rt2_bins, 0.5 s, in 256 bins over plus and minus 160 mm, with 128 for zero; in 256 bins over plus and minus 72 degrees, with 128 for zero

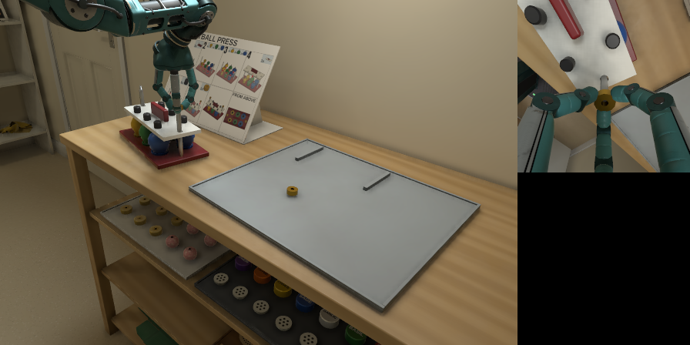R 341 451 155, 1 1 -100, 99 -17 1, 19, tips 0 -17 152, 16 9 152, -15 9 152. Base. Camera 688 -437 468, -13 87 -47, 99 17 3

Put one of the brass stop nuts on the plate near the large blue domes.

0 128 128 128 128 128 96 249 128 131 125 124 126 125 132 126 125 128 128 128
